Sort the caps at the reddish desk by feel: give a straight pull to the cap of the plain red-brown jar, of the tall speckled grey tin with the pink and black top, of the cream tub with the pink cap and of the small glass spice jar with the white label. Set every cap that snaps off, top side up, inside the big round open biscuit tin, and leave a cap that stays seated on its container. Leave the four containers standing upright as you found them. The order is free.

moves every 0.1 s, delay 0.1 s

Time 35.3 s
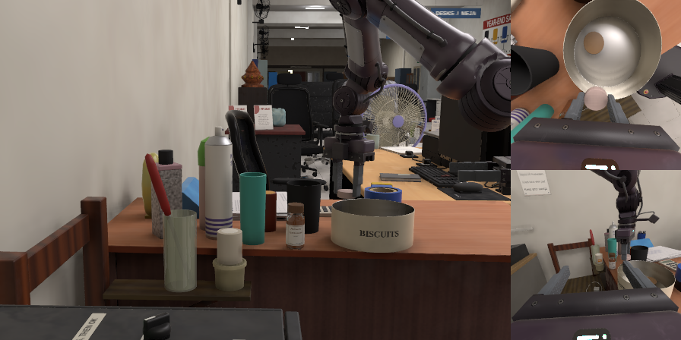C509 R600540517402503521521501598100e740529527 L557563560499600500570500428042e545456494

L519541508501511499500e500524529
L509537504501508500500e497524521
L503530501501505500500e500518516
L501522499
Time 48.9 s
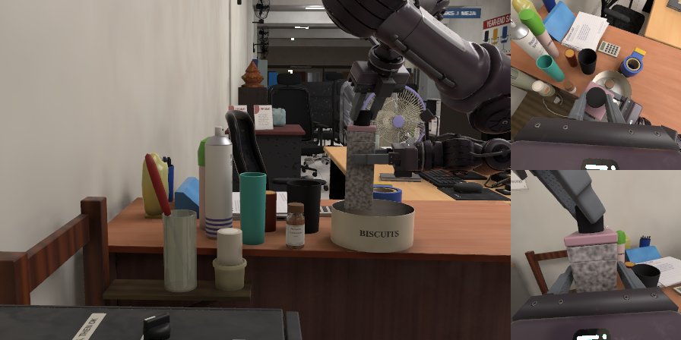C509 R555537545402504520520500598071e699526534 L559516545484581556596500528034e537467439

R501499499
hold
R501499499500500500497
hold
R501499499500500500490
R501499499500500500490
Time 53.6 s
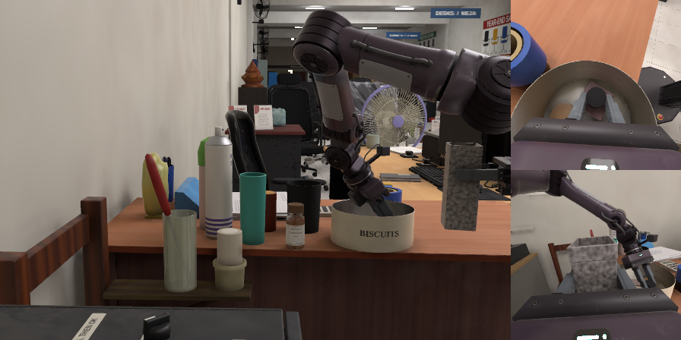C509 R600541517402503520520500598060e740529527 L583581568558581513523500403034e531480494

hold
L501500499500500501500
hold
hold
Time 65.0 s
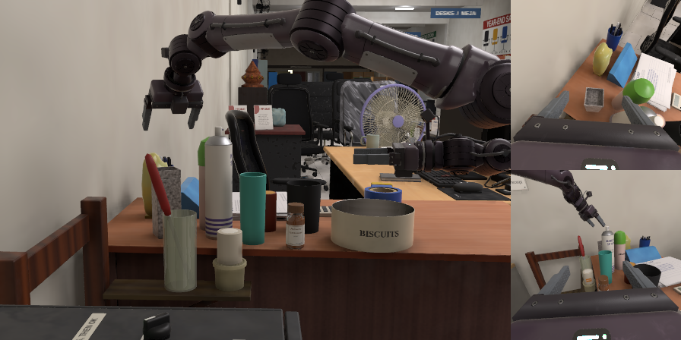C509 R555537544402503520520500598100e699526534 L449523572473574562591499541100e529474479

hold
hold
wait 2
L503498498
L504498498
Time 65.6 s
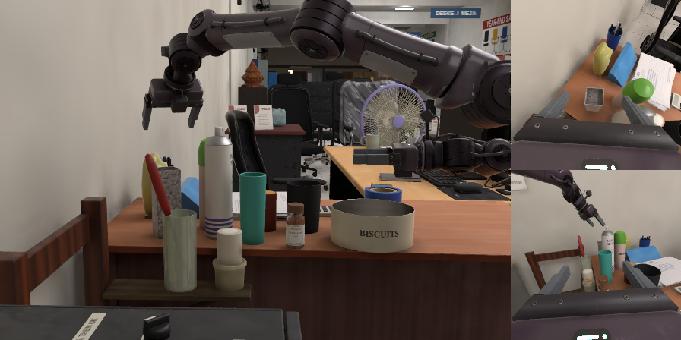C509 R555537544402503520520500598100e699526534 L449523572473574562591499541100e529473479

hold
hold
hold
hold
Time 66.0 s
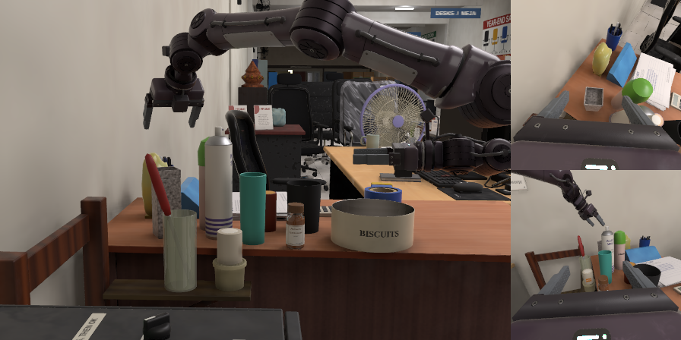C509 R555537545402503520520500598100e699526534 L450523572473574562591499541100e529473478

hold
hold
hold
hold
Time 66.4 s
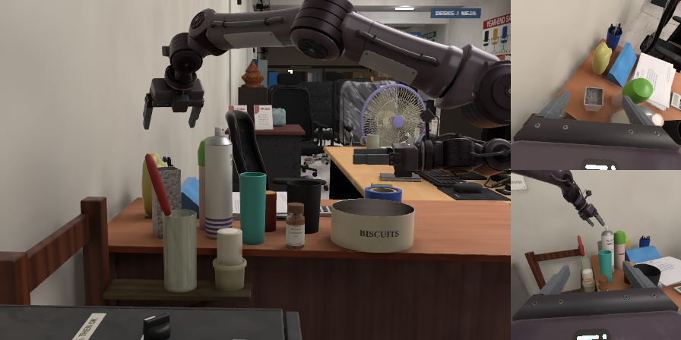C509 R555537545402503520520500598100e699526534 L450523572473574562591499541100e529473479

hold
hold
hold
hold
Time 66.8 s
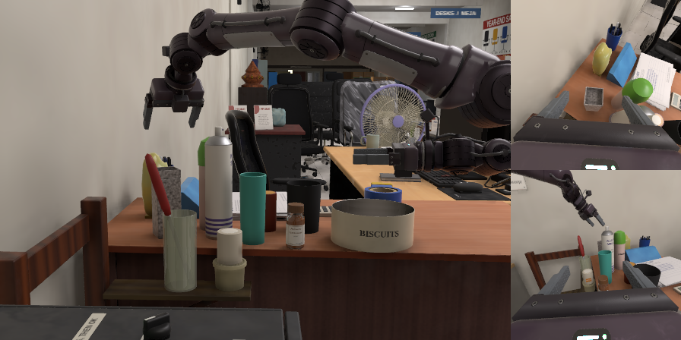C509 R555537545402503520520500598100e699526534 L450523572473574562591499541100e529473479

done
